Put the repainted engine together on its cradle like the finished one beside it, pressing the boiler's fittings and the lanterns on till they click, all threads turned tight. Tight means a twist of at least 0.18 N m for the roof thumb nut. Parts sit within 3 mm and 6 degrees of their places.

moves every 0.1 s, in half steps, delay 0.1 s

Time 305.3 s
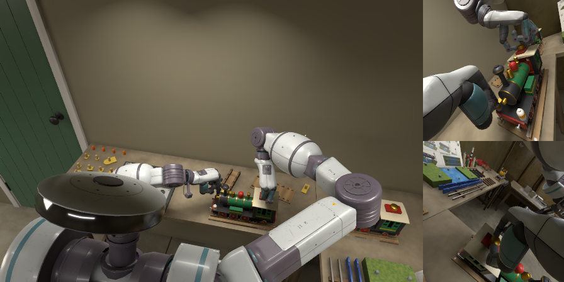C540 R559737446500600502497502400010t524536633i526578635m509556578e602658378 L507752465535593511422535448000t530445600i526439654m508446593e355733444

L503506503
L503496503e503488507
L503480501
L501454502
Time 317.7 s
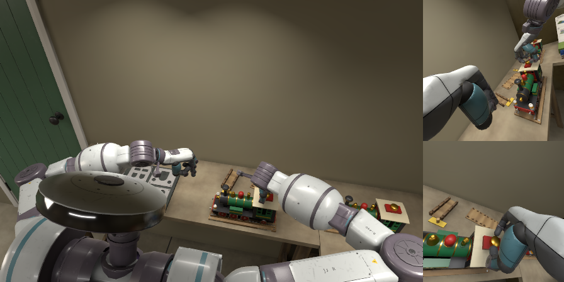C540 R560736446501600499542501591017t524532633i525585635m509554592e617668330 L481721462533594510422534447000t530445600i526441653m508446593e332713441

R501498504501422504500
R501500502501426504500
R501500502501428504500
R501500502501428504500
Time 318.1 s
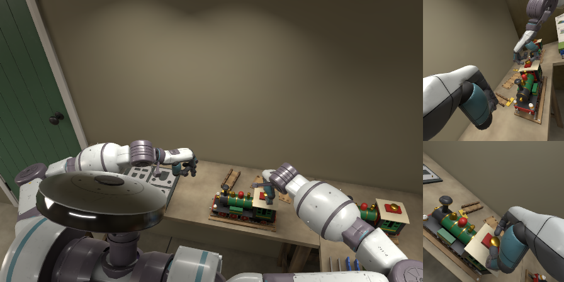C540 R560736446501600499490501600017t524532633i525585635m509554592e617673320 L481721462533594510422534447000t530445600i526441653m508446593e332713441

R501500502501428504500
R501500504501430504500
R501500504499430503500
R499498503499426503500e498482541
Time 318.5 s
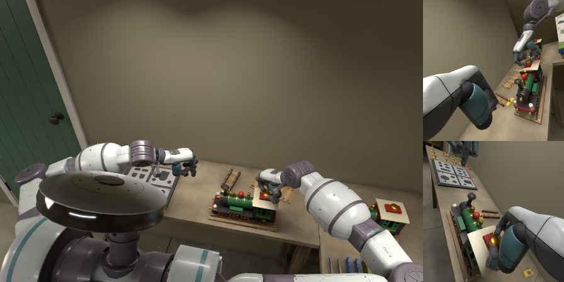C540 R560736447501600500444500583017t524532633i525585635m509554592e617673322 L481721462533594510422534447000t530445600i526441653m508446593e332713441

R496500501499424503500
R497498503499422503500
R498502501498418501500e492480576 Le501502502
R499500503498412501500
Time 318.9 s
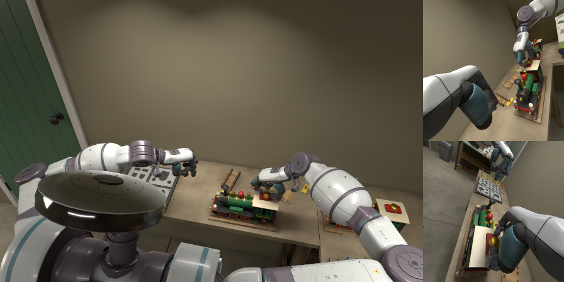C540 R560736447501600501409500541017t524532633i525585635m509554592e616669334 L481721462533594510422534447000t530445600i526441653m508446593e332712441

R498500501498406501500
R496500501496398501500e476480607
R496500500496390501500
R496498500496386500500e465478616
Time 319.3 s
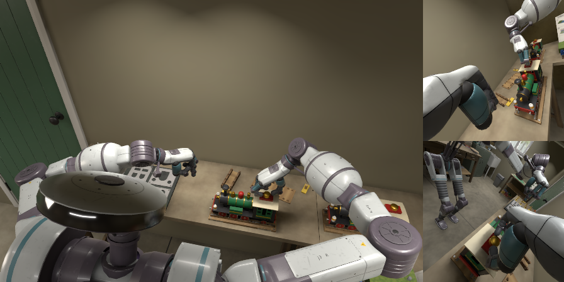C540 R559736447500600502404500471017t524532633i525585635m509554592e612666353 L481722462533594510422533447000t530445600i526441653m508446593e332713441

R496498500497386499500
R497498499497388499500e459470597 Le497498499
R499502496497388499500e459466584
R499498498499386496500
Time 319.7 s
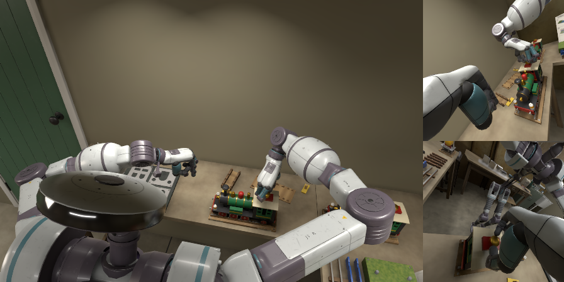C540 R559736446499600501453501412017t524532633i525585635m509554592e605661372 L481721462533594510422533447000t530445600i526441653m508446593e332713441

R499500496499386496500e471486554
R501500497497402497500
R501498497497424497500e486484520
R501500497499454498500
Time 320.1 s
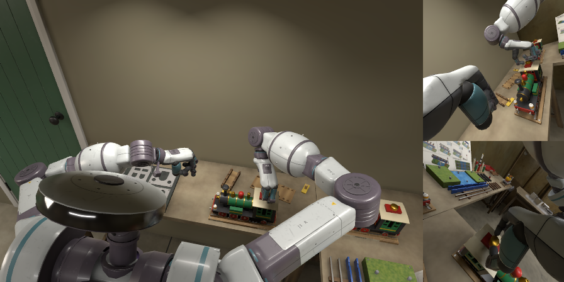C540 R559736446499600500520500402017t524532633i525585635m509554592e601658379 L481721462533594510422533447000t530445600i526441653m508446593e332712441

hold
hold
hold
R501506502
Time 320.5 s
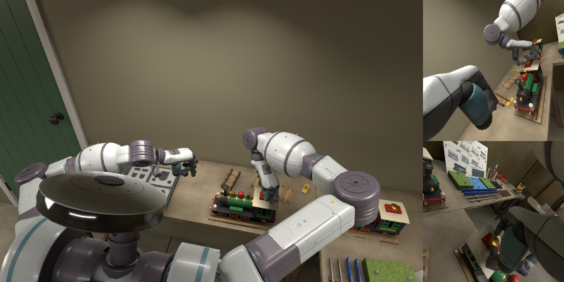C540 R559736446500600500528500404017t524532633i525585635m509554592e601658379 L481721462533594510422534447000t530445600i526441653m508446593e332713441

R501508502t500501500i500498500
R500508500t501505500i501495500
hold
Ri500495500
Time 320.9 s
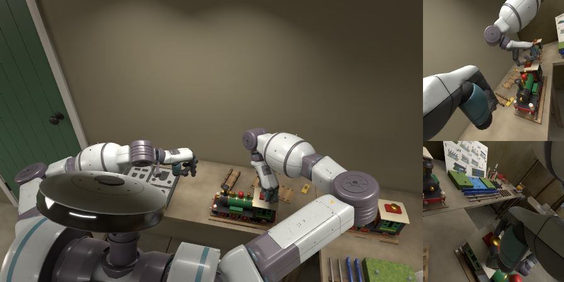C540 R559737446500600500528500404012t524535633i526581635m509554592e601658379 L481721462533594510422534447000t530445600i526441653m508446593e332713441

Rt500498500i500499500
Rt500500499i500497498m500500498
Rt500504498i501495497m500499496
Rt500506498i501494497
Rt500506498i501494498m500500496
Ri501494498m500500496
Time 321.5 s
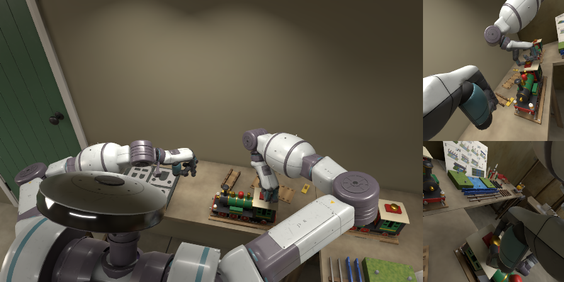C540 R559737446500600500528500404010t524536632i526579634m509553589e601658379 L481721462533594510422534447000t530445600i526441653m508446593e332713441

Rm500500496
Ri501493498m500500496
Rm500500496
hold
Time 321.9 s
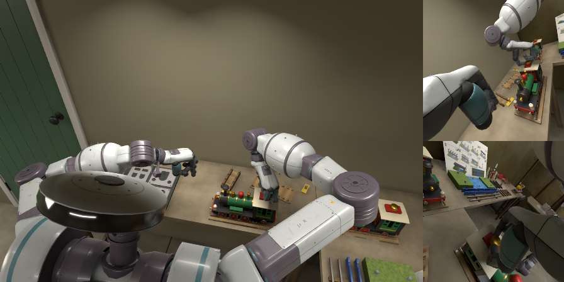C540 R559737446500600500528500404010t524536632i526579635m509554584e601658379 L481721462533594510422534447000t530445600i526441653m508446593e332713441

Rm500501497
R498498501
R498496501
Rm500501498
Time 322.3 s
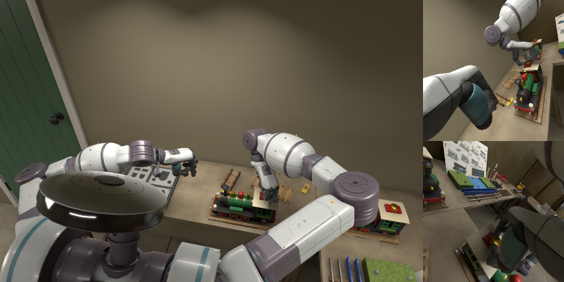C540 R559737446500600500528500404010t524536632i526579635m509555580e601658379 L481721462533594510422534447000t530445600i526441653m508446593e332713441

hold
hold
R499498503499524498500
R499498503499552498500e504506494
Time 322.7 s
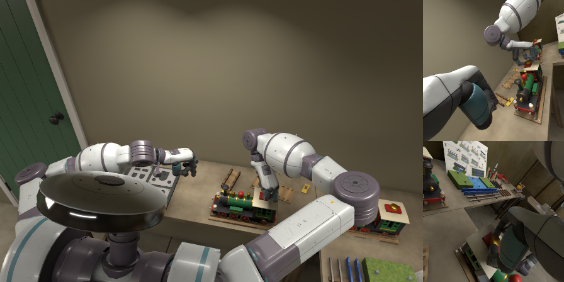C540 R559737446500600500523500403011t524536633i526579635m509555578e601659380 L481721462533594510422534447000t530445600i526441653m508446593e332713441

R499498503500580500500e511510483
R501498502500600500500e518512470
R501498504500610500500e525512452
R501498504500612500500
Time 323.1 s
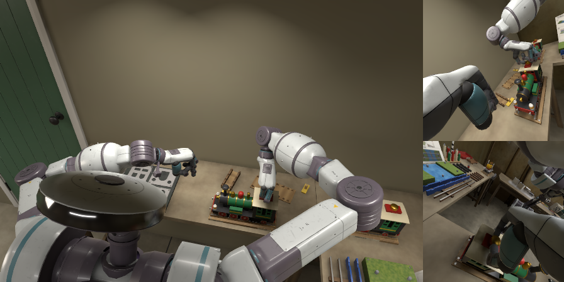C540 R559737447501600500459500409011t524536633i526579635m509555578e604661374 L481721462533594510422534447000t530445600i526441653m508446593e332712441

R501498502501612502500e535516423
R501498502503608501500
R503498501503602501500e533512406 Le500498500
R502500499503596501500
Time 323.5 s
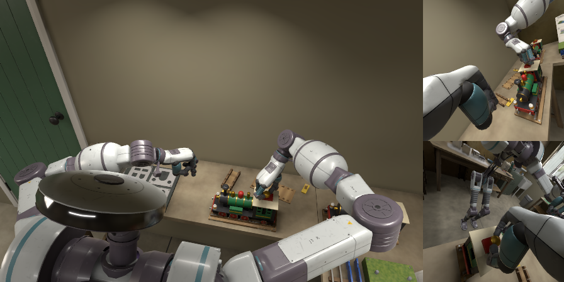C540 R559737447501600499408501462011t524536633i526579635m509555578e611664358 L481721462533594510422534447000t530445600i526441653m508446593e331712441

R501496502503586501500
R503498501503578501500e520514416
R503498501503570501500
R502498499503566501500
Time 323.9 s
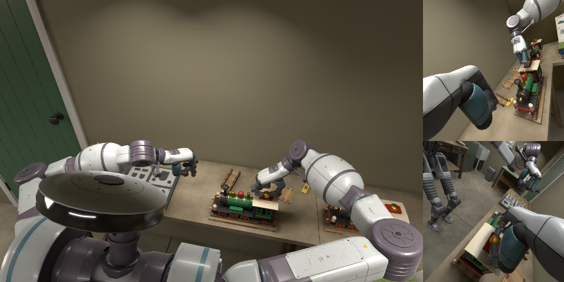C540 R560737447501600499402501518011t524536633i526578635m509555578e615666342 L481721462533594510422534447000t530445600i526441653m508446593e331712441

R502498499503562501500
R502498499503558501500
R502498499502556499500t502506498e506508447 Le501500502
R502498499500556500500
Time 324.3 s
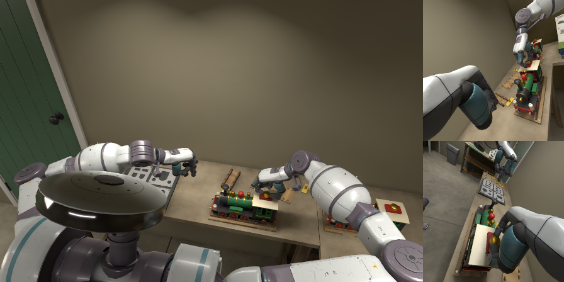C540 R560737447501600500418501557011t524536633i526578635m509555578e617669330 L481721462533594510422534447000t530445600i526441653m508446593e331712441

R500498500500556500500
R502500499502554499500
R502498499502554499500
R501498497502554499500
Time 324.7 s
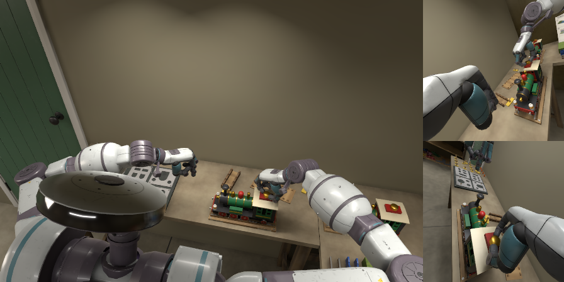C540 R560737447500600500445501584011t525536633i526578635m509555578e617672322 L481721462533594510422534447000t530445600i526441653m508446593e332712441

R500498500500554500500
R500498500500552500500
R500498500500552500500
R499498498502554499500
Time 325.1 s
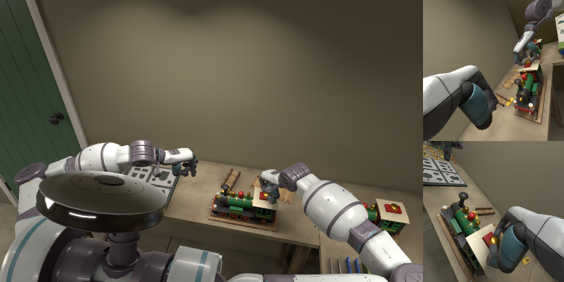C540 R561737447500600500479500598011t525536633i526578635m509555578e617673319 L481721462533594510422534447000t530445600i526441653m508446593e332712441

R500498500501554497500
R500498500499554498500
R500500500499556498500
R499500498500560500500
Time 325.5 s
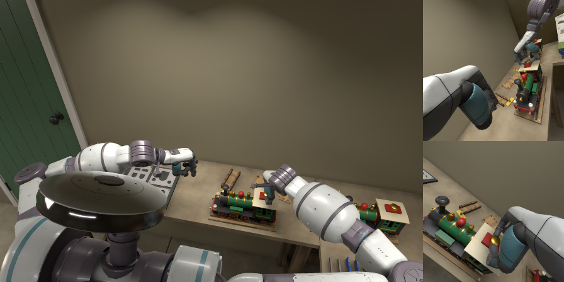C540 R561737446500600500518500598011t525536633i526578635m509555578e617672323 L481721462533594510422534447000t530445600i526441653m508446593e332712441

R499498498499564498500e496476553
R499498498499568498500
R498498501499574498500
R498500501497580499500e485462597
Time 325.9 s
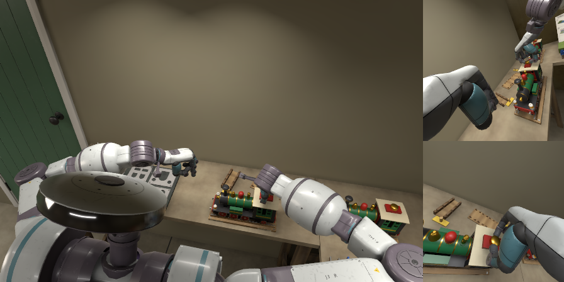C540 R561737446499600501561500579011t525536633i526578635m509555578e616668334 L481721462533594510422533447000t530445600i526441653m508446593e332712441

R497500499497586497500
R497498499497590497500e470458618
R497500499497590497500e464454614
R497498499497590497500
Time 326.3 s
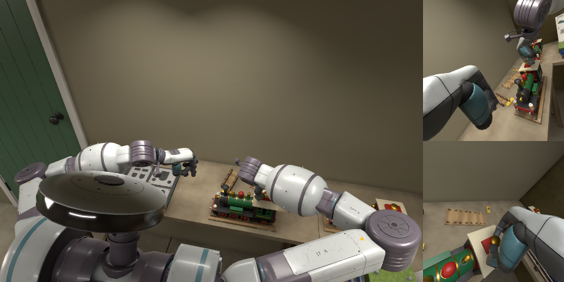C540 R560737446499600502596500529011t524536633i526578635m509555578e611660355 L481721462533594510422533447000t530445600i526441653m508446593e332712441

R497498499497590497500e463474595
R497498499496588500500
R498498501496578500500e466480568
R498498501496566500500e470472552
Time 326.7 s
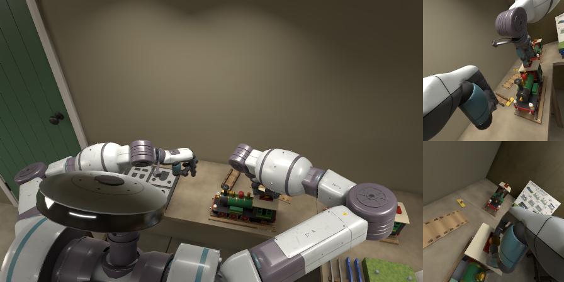C540 R560737446500600502595501470011t524536633i526578635m509555578e605657371 L481721462533594510422533447000t530445600i526441653m508446593e332712441

R498496501496540500500
hold
hold
R499498498
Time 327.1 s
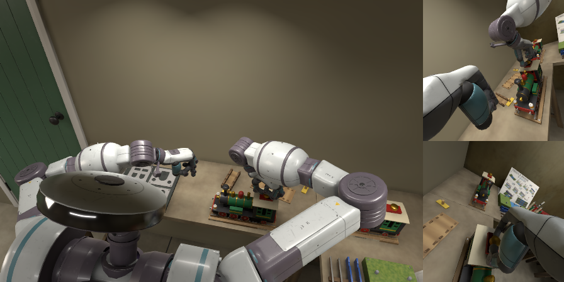C540 R560737446500600500589500454011t524536633i526578635m509555578e603654374 L481721462533594510422534447000t530445600i526441653m508446593e332712441

Rt501505498i501495498
Rt500502499i500498499
Rt500499500i500501500
hold
Rt500499500
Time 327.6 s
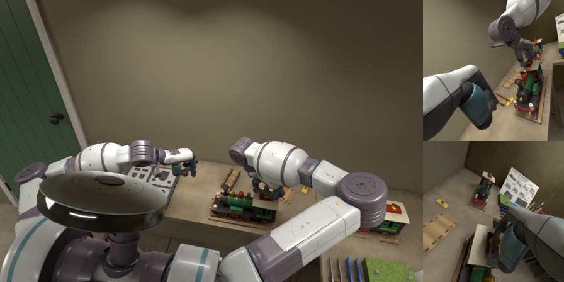C540 R560737446500600500589500454012t524535633i526580636m509555578e602654375 L481721462533594510422534447000t530445600i526441653m508446593e332712441

Rt500499500i500501500
Rt500496500i499503499
Rt500495499i499504499
Rt501497500m500499502
Rt501501500i500502500m500499507
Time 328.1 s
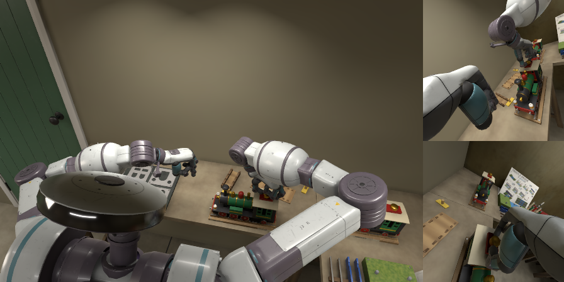C540 R559737446500600500589500454019t524530633i526584635m509555578e602654375 L481721462533594510422534447000t530445600i526441653m508446593e332712441

Rt500502500m500499510
R500496500m500499509
R500492500500496500500m500500507
R500494500500476500500e505488485
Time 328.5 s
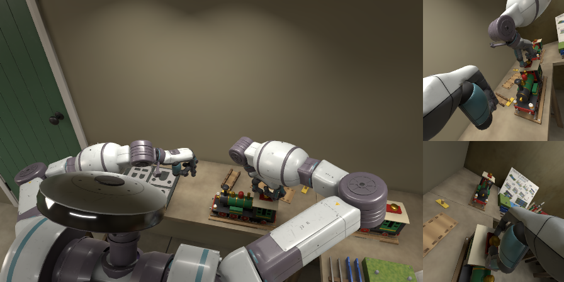C540 R560736446500600500589500454017t524531633i526585635m509554589e603654374 L481721462533594510422534447000t530445600i526441653m508446593e332712441

R502498499500450500500m500501503
R502500499500422500500
R504500499501400502500e537510416
R504500499501390502500
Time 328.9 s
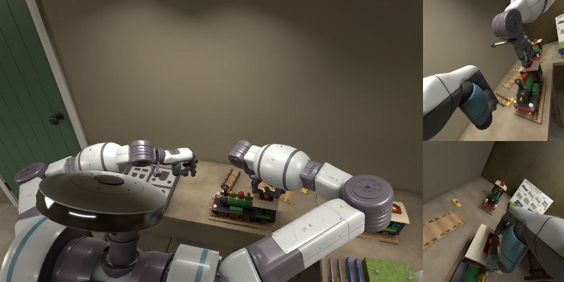C540 R560736446500600499600499493017t524532633i526585635m509554593e607654365 L481721462533594510422534447000t530445600i526441653m508446593e331712441

R504498499503386501500e546532372
R504502499503388503500
R503500501501392504500
R501500502501400504500
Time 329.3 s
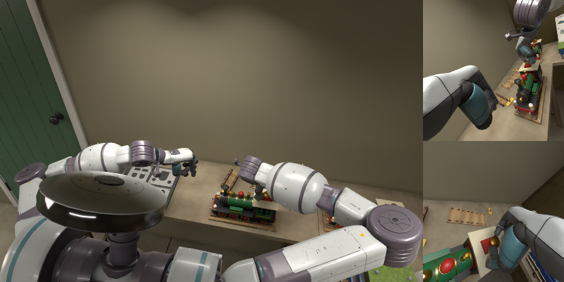C540 R560736446501600499575500566017t524532633i526585635m509555593e615662340 L481721462533594510422534447000t530445600i526441653m508446593e331712441

R501500502503408503500
R501500502503418503500
R503500503503424503500
R501500504501426504500
